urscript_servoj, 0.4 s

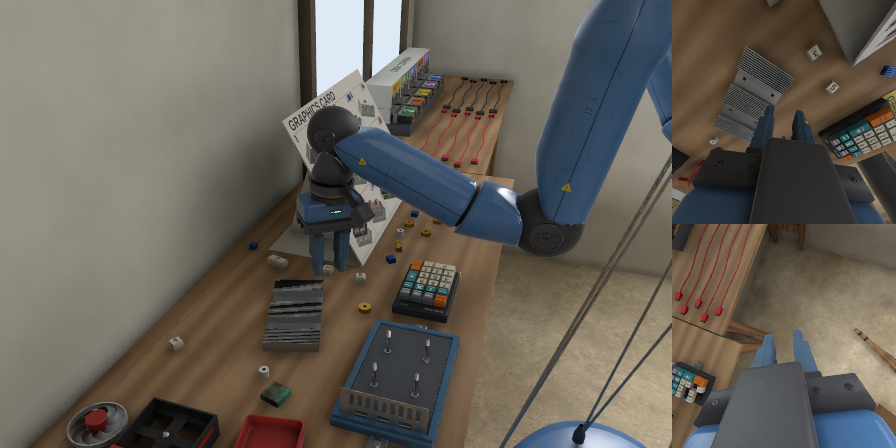R joints 29 -8 138 0 -95 0, 411 -398 191, 50 -27 -82, -48 -88 0, 28. L joints 33 1 113 0 -112 -51, 382 411 76, 4 2 -100, -32 -95 -3, 28. Torso joints 702. Base. Camera -238 895 564, 69 -56 -47, -63 -78 0
servoj([0.5065, -0.1462, 2.4096, 0.0053, -1.6620, -0.0072]) # right
rq_move(180) # right
servoj([0.5774, 0.0233, 1.9675, 0.0063, -1.9491, -0.8981]) # left
rq_move(179) # left
set_torso([0.702])
set_base([0.000, 0.000, 0.0000])

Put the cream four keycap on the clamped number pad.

servoj([0.5051, -0.1461, 2.4093, 0.0036, -1.6618, -0.0063]) # right
servoj([0.7812, 0.2523, 1.6770, 0.0034, -1.9302, -0.9563]) # left
set_base([0.000, 0.000, 0.0001])
